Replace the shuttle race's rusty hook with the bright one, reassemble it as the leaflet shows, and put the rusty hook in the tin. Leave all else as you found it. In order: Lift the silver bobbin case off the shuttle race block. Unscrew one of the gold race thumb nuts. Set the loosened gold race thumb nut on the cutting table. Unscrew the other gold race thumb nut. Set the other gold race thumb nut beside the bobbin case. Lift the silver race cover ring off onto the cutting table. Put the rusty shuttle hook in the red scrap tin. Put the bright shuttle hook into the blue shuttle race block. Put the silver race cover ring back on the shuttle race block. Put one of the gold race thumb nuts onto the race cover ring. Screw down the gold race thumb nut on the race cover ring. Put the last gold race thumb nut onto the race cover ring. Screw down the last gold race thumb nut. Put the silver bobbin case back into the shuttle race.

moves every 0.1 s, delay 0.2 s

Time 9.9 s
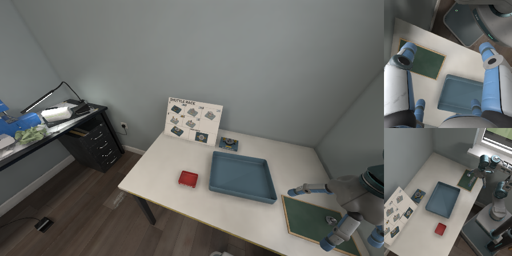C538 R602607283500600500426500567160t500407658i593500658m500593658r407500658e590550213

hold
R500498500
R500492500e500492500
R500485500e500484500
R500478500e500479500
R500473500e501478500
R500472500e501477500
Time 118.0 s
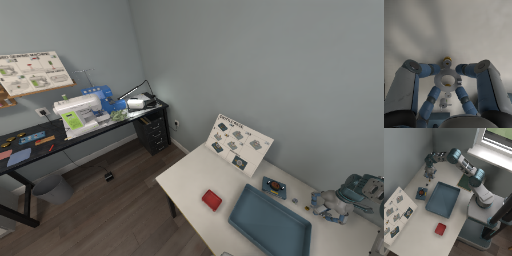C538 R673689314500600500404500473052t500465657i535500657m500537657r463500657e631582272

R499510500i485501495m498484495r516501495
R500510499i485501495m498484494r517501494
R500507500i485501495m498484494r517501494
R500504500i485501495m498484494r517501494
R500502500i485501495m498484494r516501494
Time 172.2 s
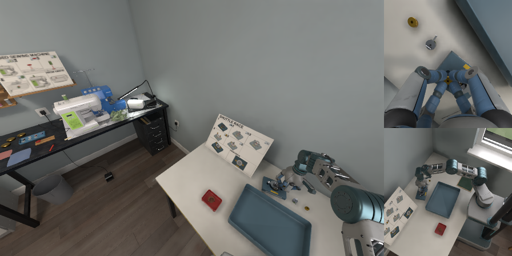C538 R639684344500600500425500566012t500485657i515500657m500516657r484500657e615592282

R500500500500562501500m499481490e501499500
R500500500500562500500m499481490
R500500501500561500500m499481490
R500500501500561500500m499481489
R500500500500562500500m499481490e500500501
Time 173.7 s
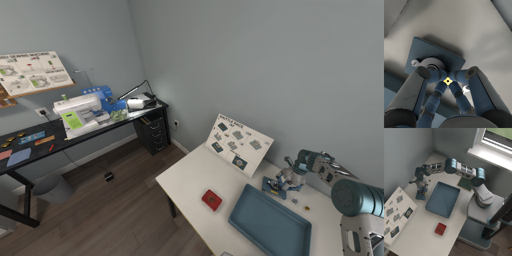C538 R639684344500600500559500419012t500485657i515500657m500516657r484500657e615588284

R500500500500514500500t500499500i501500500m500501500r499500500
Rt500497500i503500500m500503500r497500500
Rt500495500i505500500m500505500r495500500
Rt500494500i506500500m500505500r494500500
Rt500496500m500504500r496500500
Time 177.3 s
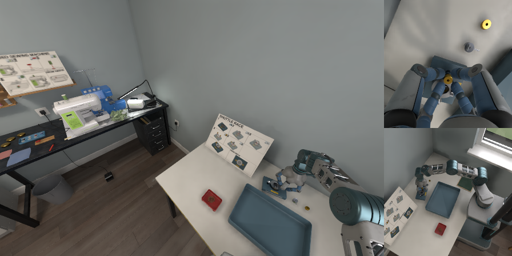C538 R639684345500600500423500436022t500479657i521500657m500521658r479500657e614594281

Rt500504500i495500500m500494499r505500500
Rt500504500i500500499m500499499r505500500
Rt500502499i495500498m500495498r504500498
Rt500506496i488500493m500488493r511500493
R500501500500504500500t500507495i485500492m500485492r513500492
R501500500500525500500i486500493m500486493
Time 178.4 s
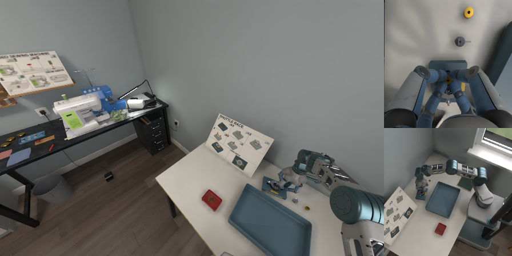C538 R639684344500600500402500482012t500484656i517500657m500516657r484500657e615593281

R500499500500562500500r517500490e500499500
R500499500500561500500
R500500500500561500500
R500500500500562500500
R500499500500562500500e500500500
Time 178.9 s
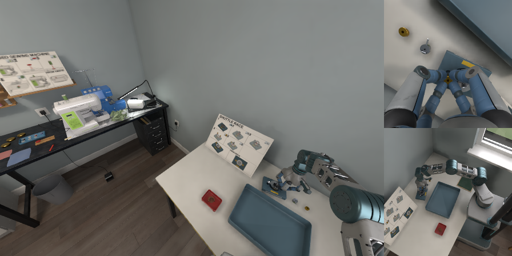C538 R639684345500600500441500581012t500484656i516500657m500515657r485500657e614592282

R500499500500561500500
R500499500501561500500
R500499500501562500500
R499499500500562500500
R499499500500561501500e501499501
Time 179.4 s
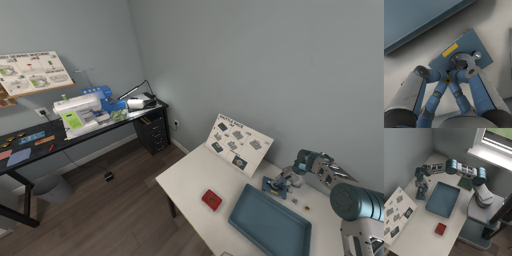C538 R639684344500600500548500588012t500484656i516500657m500515657r485500657e614591283

R500499500500561500500
R500499500500561500500
R500499501500562500500e500499500
R500499501501562500500
R500499500501562500500
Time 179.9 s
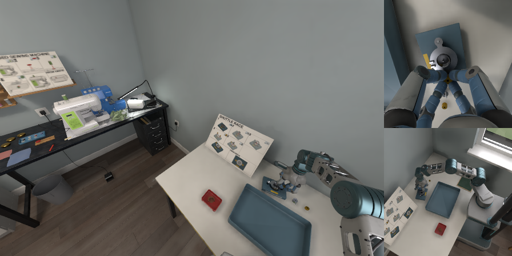C538 R639684344500600499600500495012t500484656i516500657m500515657r485500657e614589284

R500499501500561500500
R500499501500561500500e500499502
R500499501500558500500t500507496i487500493m500487493r513500493
R500499501500537500500t500502499i496500498m500495498r505500498
R500500501500514500500t500499500i501500500m500501500r499500500
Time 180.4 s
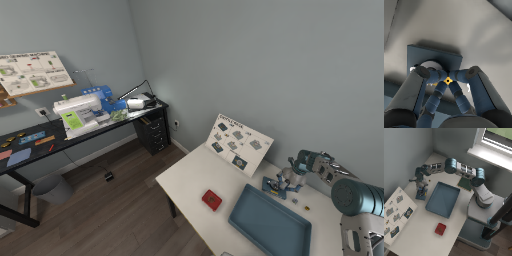C538 R639684344500600500539500408012t500484656i516500657m500515657r484500657e615588284

Rt500496500i503500500m500503500r497500500
Rt500495500i504500499m500503499r496500499
R500500500
Rt500499500i502500500m500502499r498500500
Rm500501500
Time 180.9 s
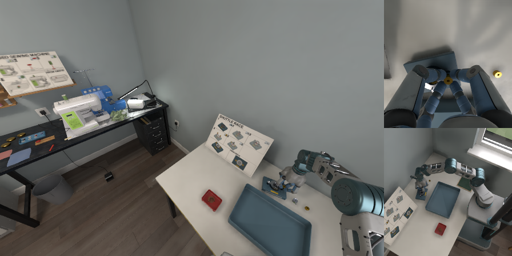C538 R639684345500600500507500400019t500481656i519500657m500519658r482500657e614588284

Rt500500501i501500501m500503501r498500501
Rt500499501
Rt500498501
Ri501500500m500501500r499500500
Rr499500500
hold
R500498500500487500500
R500496500500463500500
R500495500500445500500
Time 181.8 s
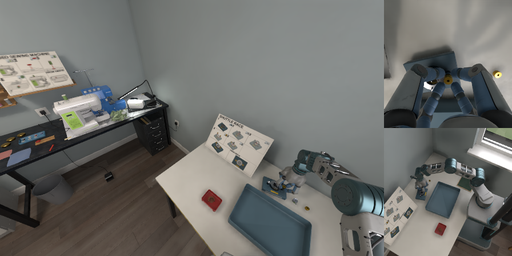C538 R639684344500600500507500400025t500478657i522500657m500522658r478500657e614588284

R500497500500439500500e500503497
R500500500500438500500
R501501499500439500500
R500500500500439500500
R500500500500438500500e500505497
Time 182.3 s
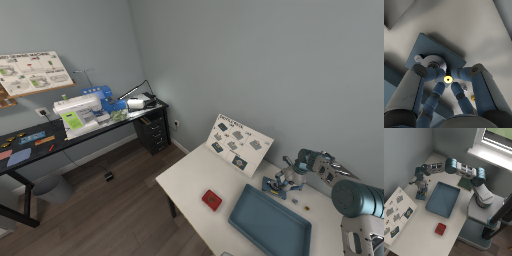C538 R639683345500600500583500444025t500478657i522500657m500522657r478500657e614588284

R500500500500438500500
R500500499500439500500
R500499501500439500500
R500500500500439500500e501504500
R500500500500438500500
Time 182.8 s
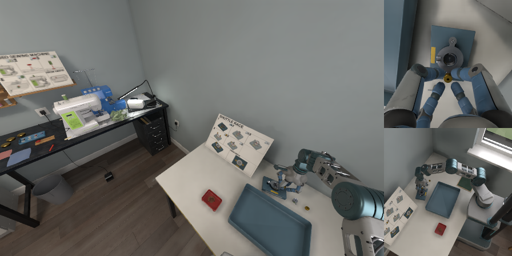C538 R639683344500600500586500551025t500478657i522500657m500522657r478500657e614589283

R500500500500438500500
R500500500500439500500e501504500
R500500500500439500500
R500500499500439500500
R499500500500438499500e499505500
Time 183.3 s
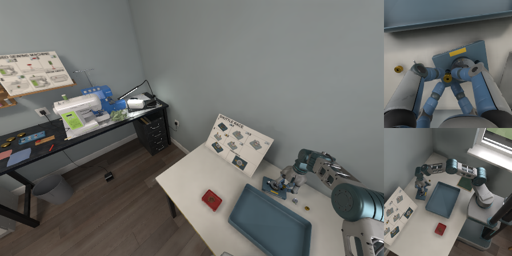C538 R639683344500600500492500600025t500478657i522500657m500522657r478500657e615591282

R500500501500438499500
R500500500500439500500
R500501500500439500500
R500502500500438500500e500504499
R500502500500438500500
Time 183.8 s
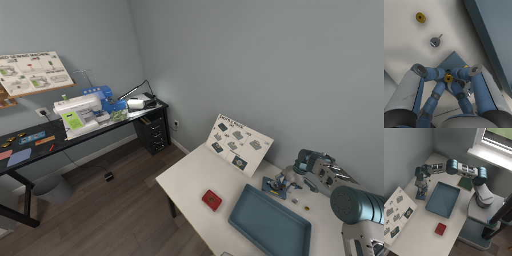C538 R639683345500600500407500536025t500478657i522500657m500522657r478500657e615593282

R500503500500439500500
R500502500500452500500t500505500i496500500m500495500r505500500
R500501500500476499500
R500500500t500505500i496500500m500495500
R500500500501500500500t500505500i495500500m500495500r505500500
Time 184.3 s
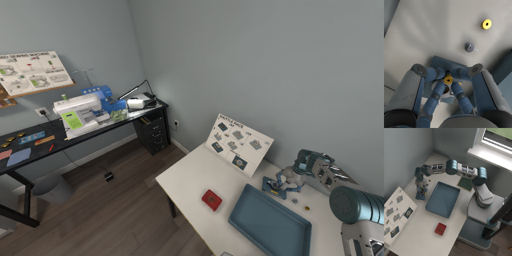C538 R639684344500600500423499436024t500478657i522500657m500522658r478500657e615594282

R500500500t500505500m500499500r505500500
R500500500500500500500t500500499i495500500r505500500
Rt500503498i497500498m500494497r504500498
Rt500508496i490500495m500487494r510500494
Rt500512494i484500490m500481490r516500490
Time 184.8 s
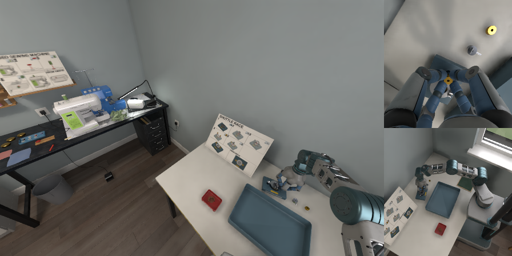C538 R639684345500600500427500432016t500484658i517500658m500518658r484500658e615593281

Rt500513494i482500490m500481490r518500490
R500500500500514500500m500481490e500502499
R500500500500537500500i483500491
R500500500500554500500
R500500500500561500500e500500500
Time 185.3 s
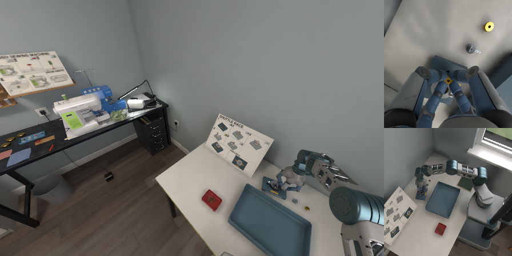C538 R639684345500600500418500443012t500485657i516500657m500516657r485500657e615594281

R500499500500562500500
R500499500500562500500
R500500500500562500500
R499500500500561500500e500499501
R499500500500561500500
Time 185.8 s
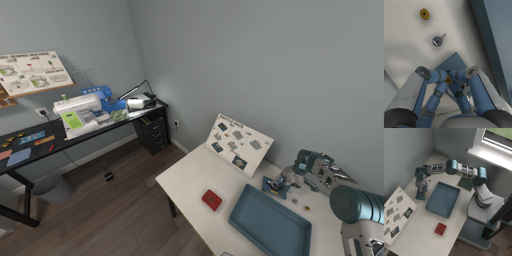C538 R639684344500600500412500548012t500485657i516500657m500516657r485500657e615593282

R499500500500561500500
R500500500500562500500
R500500500501562500500e500499499
R500499501501561500500
R500499501500561501500
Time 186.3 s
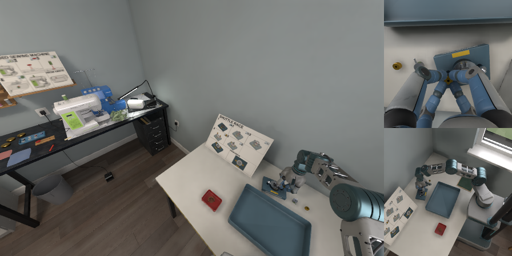C538 R639685344500600500505500600012t500485657i516500657m500516657r485500657e614592283

R500500501500562501500
R500500501500562500500e500498500
R500500501500562500500
R500500501501561500500
R500500501501561500500e500497499
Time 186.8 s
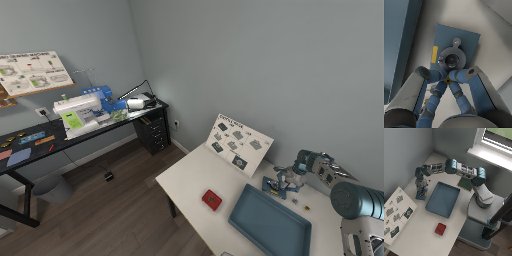C538 R639685344500600500592500539012t500485657i516500657m500516657r485500657e615590283

R500500501500562500500
R501500501500562500500
R501500501500561500500e500497501
R500500500500561500500
R501500500500562500500e500498500
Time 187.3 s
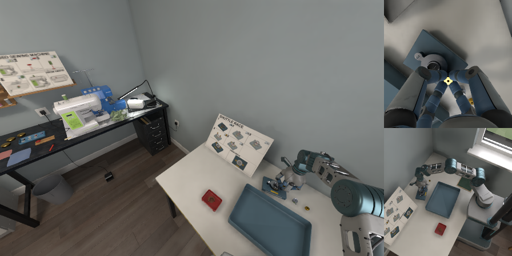C538 R639685344500600500575500434012t500485657i516500657m500516658r485500657e615589284

R500500500500549500500t500506497i491500495m500490495r509500495
R500500500500524499500t500501500i499500500m500501500r499500500
Rt500498500i502500500m500502500r498500500
R500500500500501500500t500496500i504500500m500504500r496500500
Rt500494500i506500500m500505500r494500500
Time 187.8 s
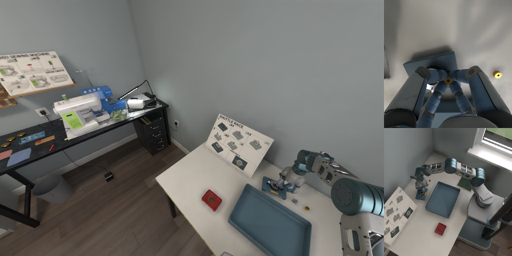C538 R639685345500600500507500400015t500484658i517500657m500518658r484500657e614588284

Rt500494500i506500500
Rt500496500i503500500
Rt500499500m500501500
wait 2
R500497500500475500500
R500494500500450500500
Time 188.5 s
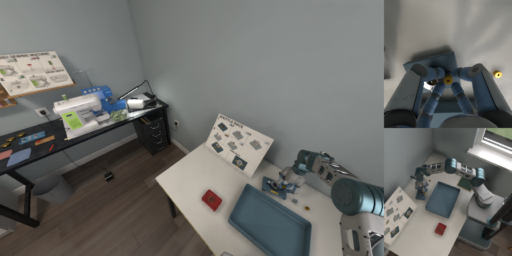C538 R639685344500600500507500400027t500477658i523500657m500523658r477500658e614588284

R500495500500439500500e500503496
R500498500500438500500e500504495
R500500499500438500500
R500500500500438500500
R500501500500439500500e501505499
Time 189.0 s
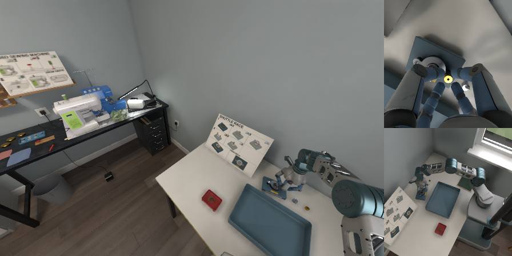C538 R639683344500600500576500435026t500478658i523500657m500523658r477500658e614588283

R501500500500439500500
R500500499500439500500
R499500500500438500500
R500500500500438500500e501505499
R500500500500439500500
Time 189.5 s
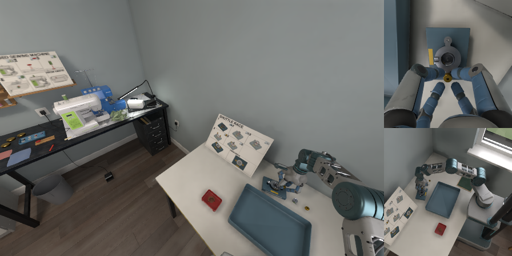C538 R639683344500600500591500541026t500478658i523500657m500523658r477500658e615589283

R500500500500439499500
R499500500500438499500
R500500500500438500500e501504500
R501500500500439500500
R500500500500439500500
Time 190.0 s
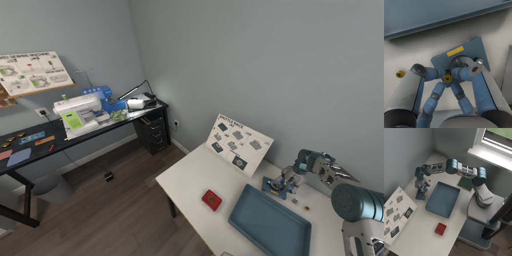C538 R639683344500600500503500600026t500478658i523500657m500523658r477500658e615590282

R499500500500439499500e499505499
R500500500500439499500
R501500500500438500500
R500501500500438500500
R499503500500439500500e500504500
